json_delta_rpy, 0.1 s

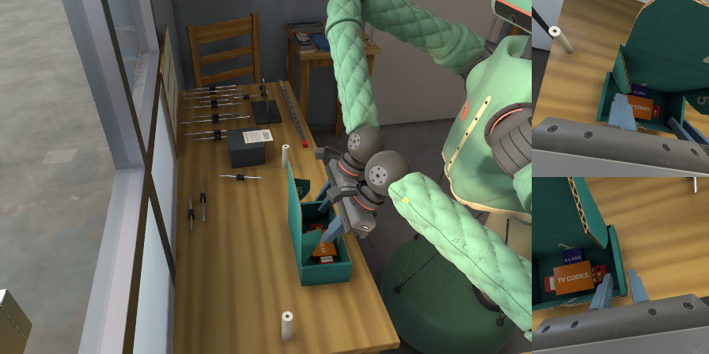R 555 324 842, 45 13 -88, 29 -96 0, 28. L 531 504 913, 48 8 -87, 28 -96 7, 0. Camera 548 1139 1601, 15 -76 -64, -98 -17 -2

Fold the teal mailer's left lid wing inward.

{"right": {"position": {"x": 0.4, "y": 0.3, "z": -0.2}}, "left": {"position": {"x": -2.7, "y": -8.4, "z": 12.3}, "rotation": {"roll": 1.8, "pitch": 3.3, "yaw": -5.6}, "grip": 0.36}}
